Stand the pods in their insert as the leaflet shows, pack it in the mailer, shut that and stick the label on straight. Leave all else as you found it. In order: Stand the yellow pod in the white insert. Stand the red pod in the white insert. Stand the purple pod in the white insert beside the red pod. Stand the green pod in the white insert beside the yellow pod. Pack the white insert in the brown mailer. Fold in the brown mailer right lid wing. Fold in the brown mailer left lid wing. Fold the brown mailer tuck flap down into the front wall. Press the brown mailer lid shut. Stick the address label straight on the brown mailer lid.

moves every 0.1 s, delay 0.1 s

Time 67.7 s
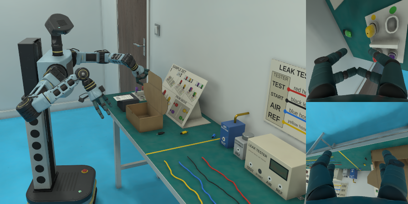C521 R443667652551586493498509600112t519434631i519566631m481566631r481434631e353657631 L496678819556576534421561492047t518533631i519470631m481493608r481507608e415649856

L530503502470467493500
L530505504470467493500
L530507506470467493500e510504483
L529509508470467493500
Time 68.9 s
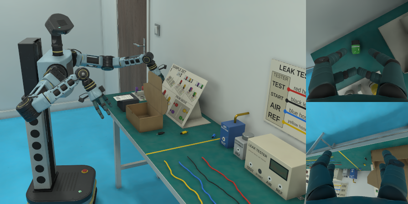C521 R443667652551586493498509600112t519434631i519566631m481566631r481434631e353657631 L522690824546589500495503400047t518533631i519470631m481493608r481507608e423655841

L501507502498498499500
hold
hold
hold
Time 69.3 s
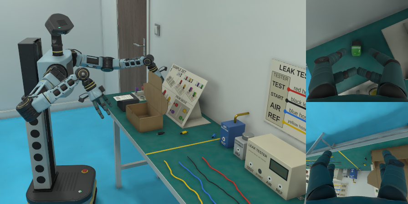C521 R443667652551586494498509600112t519434631i519566631m481566631r481434631e353657631 L522693825547588499498500400047t518533631i519470631m481493608r481507608e423656841

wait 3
L499507501
L499515502
L499523502500499500500
L500525502
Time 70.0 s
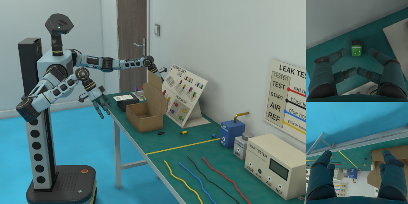C521 R443667652551586494498509600112t519434631i519566631m481566631r481434631e353657631 L522697825546589499499500400047t518533631i519470631m481493608r481507608e422658840

L500524501
L499521501
L499517501
L498513501
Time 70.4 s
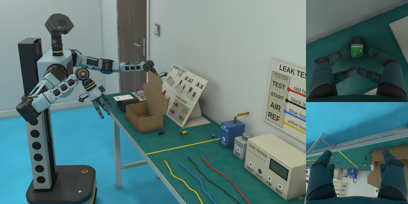C521 R443667652551586494498509600112t519434631i519566631m481566631r481434631e353657631 L523705825546589500499500400047t518533631i519470631m481493608r481507608e422660839

L499508501
hold
hold
hold
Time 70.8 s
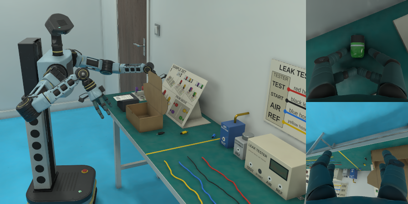C521 R443667652551586494498509600112t519434631i519566631m481566631r481434631e353657631 L523707825546589500499500400047t518533631i519470631m481493608r481507608e422661839

Lt500491500i500507500
Lt500488500i500508501
Li500508501
Li500509500
Lt500498500i500510500
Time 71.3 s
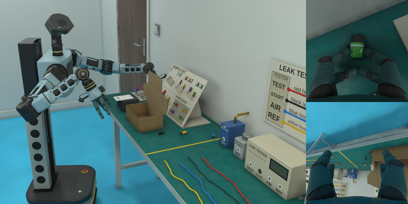C521 R443667652551586494498509600112t519434631i519566631m481566631r481434631e353657631 L523707825547589500499500400029t518523631i519478632m481493608r481507608e422661839

Lt500497500i500510499
Lt500495500i500511499
Lt501493499i500511498
Lt501491498
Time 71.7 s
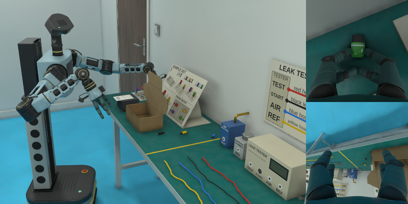C521 R443667652551586494498509600112t519434631i519566631m481566631r481434631e353657631 L523707825547588500499500400027t519523632i519480634m481493608r481507608e422661839

Lt500490496
Lt500489495
hold
hold
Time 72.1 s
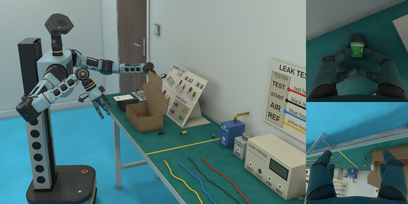C521 R443667652551586494498509600112t519434631i519566631m481566631r481434631e353657631 L523707825547588500499500400026t519521630i519479634m481493608r481507608e422661839

L498490501501501500500
L497478500503504500500
L492463498510512499500e499487513
L487454496518521499500
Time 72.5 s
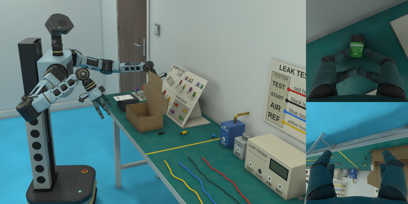C521 R443667652551586494498509600112t519434631i519566631m481566631r481434631e353657631 L522701825547588501495504400026t519520630i519478635m481493608r481507608e421659841

L481455494524528499500
L478460492528532499500
L476468491529534500500
L475474490530535501500
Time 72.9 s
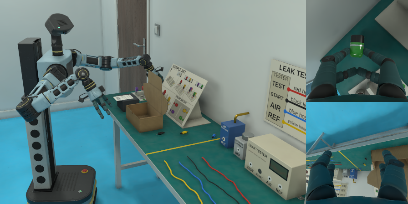C521 R443667652551586494498509600112t519434631i519566631m481566631r481434631e353657631 L516687823551585511463533413026t519520630i519478635m481493608r481507608e419655848

L475479489531535501500
L474482489531534502500
L474485489531534502500e493487515
L474487488531533503500
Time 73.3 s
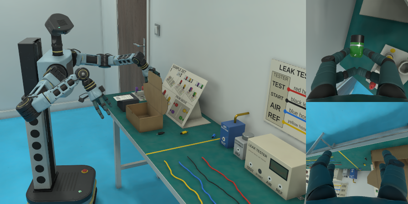C521 R443667652551586494498509600112t519434631i519566631m481566631r481434631e353657631 L508680819557580519435558451026t519520630i519478635m481493608r481507608e416652853

L475490488532533503500
L475492487533532503500
L475494488533532503500
L475496487534531503500
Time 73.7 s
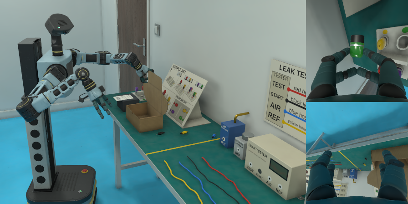C521 R443667652551586494498509600112t519434631i519566631m481566631r481434631e353657631 L499677815563573526424565502026t519520630i519477635m481493608r481507608e414649857

L476497488534530504500
L477499487535530504500
L478502488535529504500
L479505488536528503500
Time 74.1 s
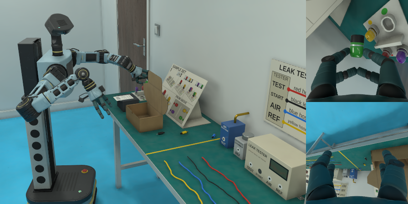C521 R443667652551586494498509600112t519434631i519566631m481566631r481434631e353657631 L492677811571564530432551552026t519520630i519477635m481493608r481507608e412647859

L481509489536527503500e500493501
L483512490536525503500e502492499
L487515492533522503500e502495499
L491518494529518502500
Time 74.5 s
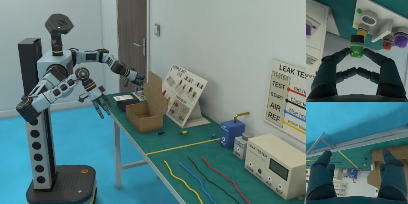C521 R443667652551586494498509600112t519434631i519566631m481566631r481434631e353657631 L487680807579553532452520586026t519520630i519477635m481493608r481507608e413645860

L496521497521513502500
L500520499513508501500
L501514501
hold
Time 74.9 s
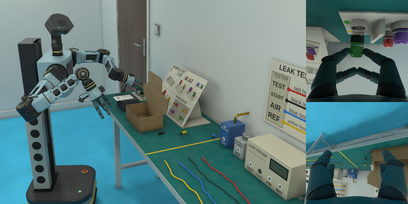C521 R443667652551586494498509600112t519434631i519566631m481566631r481434631e353657631 L486686806582548532463501593026t519520630i519477635m481493608r481507608e413646859

L499502501
L499500501500500500500
hold
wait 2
L499500501499503499500
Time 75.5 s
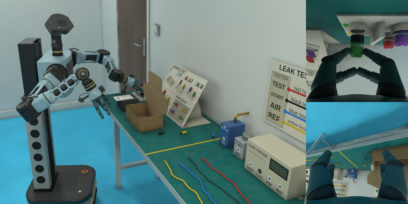C521 R443667652551586494498509600112t519434631i519566631m481566631r481434631e353657631 L486687807582548532463501593026t519520630i519477635m481493608r481507608e413646859

L498501502499506499500
L497503503498510498500
L497504503497513497500
L497503503497512497500
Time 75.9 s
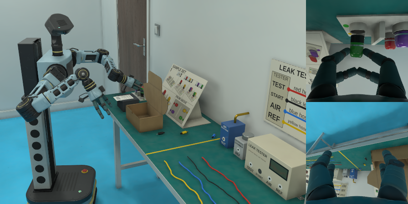C521 R443667652551586494498509600112t519434631i519566631m481566631r481434631e353657631 L486688807585546523472503596026t519520630i519477635m481493608r481507608e409646863

L497502502497508498500
hold
L499500501499502500500
hold
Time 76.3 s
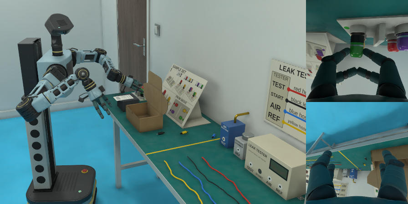C521 R443667652551586494498509600112t519434631i519566631m481566631r481434631e353657631 L486689807588546516479506598026t519520630i519477635m481493608r481507608e406646866

hold
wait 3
L499500500
L499502500
L499504500500501500500
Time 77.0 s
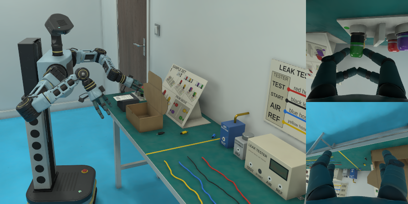C521 R443667652551586494498509600112t519434631i519566631m481566631r481434631e353657631 L486689807588546515479506598026t519520630i519477635m481493608r481507608e405646866

L499506501
L499506501
L499507501
L499507501
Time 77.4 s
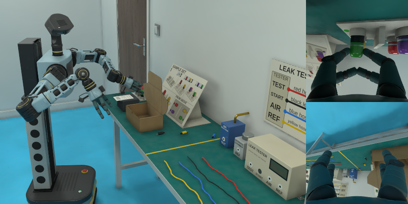C521 R443667652551586494498509600112t519434631i519566631m481566631r481434631e353657631 L486691807588546515480506598026t519520630i519477635m481493608r481507608e405647866

L499507500
L499506500
L499506500
L499505501
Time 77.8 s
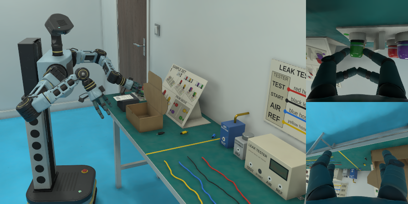C521 R443667652551586494498509600112t519434631i519566631m481566631r481434631e353657631 L486693807588546515480506598026t519520630i519477635m481493608r481507608e405648866

hold
hold
hold
hold
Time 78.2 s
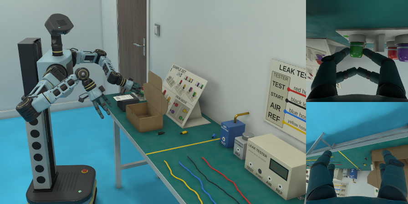C521 R443667652551586494498509600112t519434631i519566631m481566631r481434631e353657631 L486694807588546515480506598026t519520629i519477635m481493608r481507608e405648866

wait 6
Lt500507500i500491500
Lt500512500i500488500
Lt500516500i500487500
L499499501t500511500i500490499
Lt500507501i500497500
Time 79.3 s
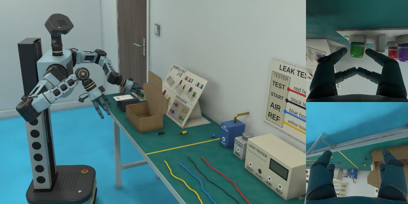C521 R443667652551586494498509600112t519434631i519566631m481566631r481434631e353657631 L486694807588546515480506598047t519530629i519466635m481493608r481507608e406648865

Lt500499502i500501500
Li500503500
hold
hold
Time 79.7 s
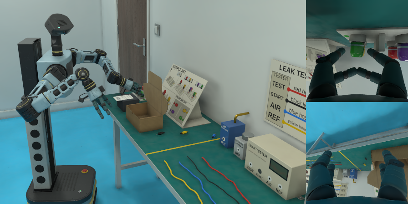C521 R443667652551586494498509600112t519434631i519566631m481566631r481434631e353657631 L485694807588546515480506598048t519530631i519466634m481493608r481507608e405648866

hold
L497492499500499500500
L495481498500498501500
L499468499499492504500
L505460503499485508500i500500498
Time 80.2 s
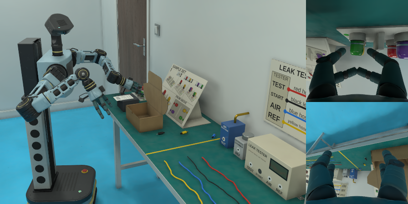C521 R443667653551586493498509600112t519434631i519566631m481566631r481434631e353657631 L485690807587547516479506598048t519530631i519466634m481493608r481507608e406647865

L515461509497480515500i500499498
L522466515494479521500i500499498
L523476522490483527500i500499498
L519486526486488531500
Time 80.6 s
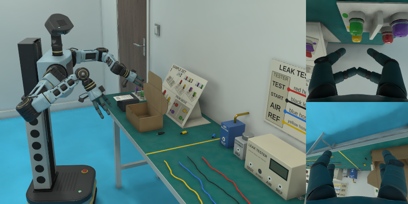C521 R443667652551586493498509600112t519434631i519566631m481566631r481434631e353657631 L490679810572562531458503590048t519530631i519466632m481493608r481507608e413641859

L511495528484496533500
L504503526483502534500
L498509522484507531500e502495499
L495514517487508526500
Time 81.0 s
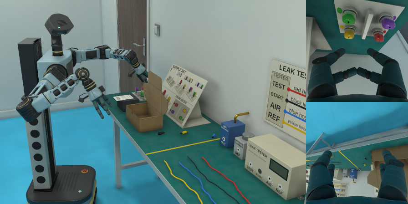C521 R443667652551586493498509600112t519434631i519566631m481566631r481434631e353657631 L493678819541589522452501588049t519530631i519466631m481493608r481507608e414639858

L495516511491508519500
L495516507495505512500
L496512503498503506500
hold
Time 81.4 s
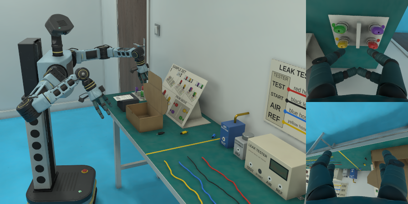C521 R443667652551586493498509600112t519434631i519566631m481566631r481434631e353657631 L491684822521597509460500591049t519530631i519466631m481493608r481507608e415639857

hold
hold
hold
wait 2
L499507501
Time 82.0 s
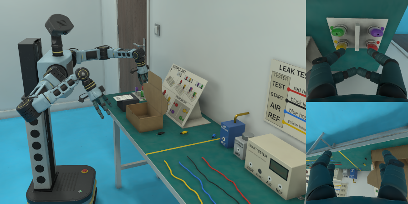C521 R443667652551586493498509600112t519434631i519566631m481566631r481434631e353657631 L491685822521597509460500592049t519530631i519466631m481493608r481507608e415640857

L499515502
L499522502
L499523502
L498523501
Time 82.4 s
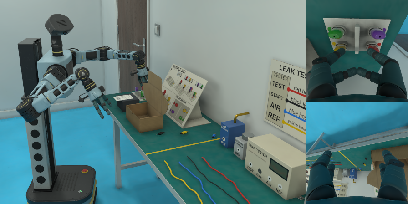C521 R443667652551586494498509600112t519434631i519566631m481566631r481434631e353657631 L491691823520597509460500592049t519530631i519466631m481493608r481507608e415642858

L499522501
L499519501
L499515500
L499508500
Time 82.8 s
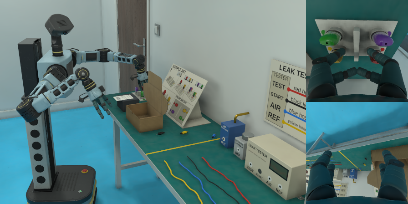C521 R443667652551586493498509600112t519434631i519566631m481566631r481434631e353657631 L491698823521597510460499592049t519530631i519466631m481493608r481507608e414645858

hold
hold
hold
Lt500485501i500510501
Li500513499
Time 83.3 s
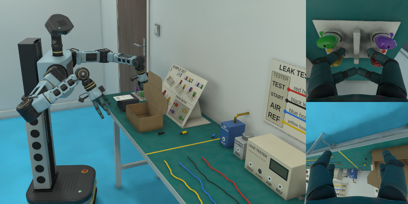C521 R443667652551586493498509600112t519434631i519566631m481566631r481434631e353657631 L491699823521597509460500592043t519527632i519467631m481493608r481507608e414645858

Lt500484500i500515498
Lt500491499i500515497
Li500513497
Li500512497
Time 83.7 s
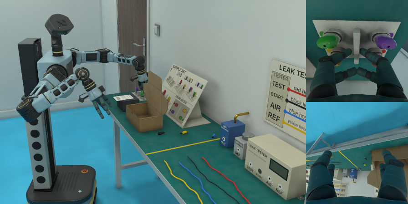C521 R443667652551586493498509600112t519434631i519566631m481566631r481434631e353657631 L491699823521597509460500592011t519512632i519485629m481493608r481507608e414645858

Lt499498499i500511497
Lt499497498i500512496
Li500512496
Lt499495497
Lt500492497
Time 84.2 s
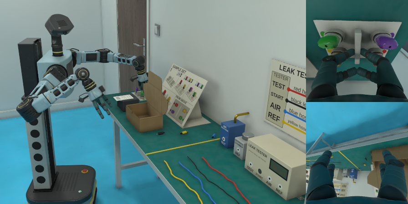C521 R443667652551586493498509600112t519434631i519566631m481566631r481434631e353657631 L491699823521597509460500592008t518513631i519490629m481493608r481507608e414645858

Lt500490497
Lt501488497
hold
L498495500
L498486500t500499499
L494476499501502502500t500499498
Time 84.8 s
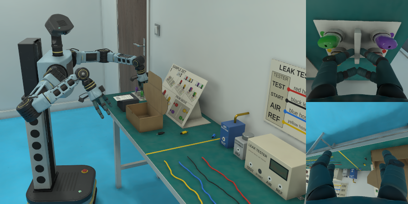C521 R443667653551586493498509600112t519434631i519566631m481566631r481434631e353657631 L491698823521597509460500592007t519511632i519488630m481493608r481507608e414645858

L487467498504504504500t500498497
L482467496506506506500t500494496
L480475494507507507500t499490496e505485496
L484485494506505506500t499486496
